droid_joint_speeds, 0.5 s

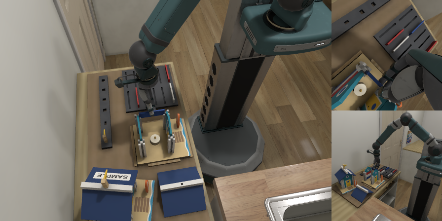R joints 74 46 95 45 102, 230 -496 1013, 58 11 -81, -81 0 -58, 6, tips 15 35 125, 21 56 126, 4 56 126. Torso joints 807. Base. Camera 716 -542 1741, -54 11 -83, 19 98 1

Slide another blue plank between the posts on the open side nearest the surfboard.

[0.00, 0.07, -0.01, -0.06, 0.00, 1.00, 0.000, 0.000, 0.000, 0.000, 0.000, 0.000, 0.000, 0.000, 0.000, 0.000, 0.000, 0.000, 0.000]
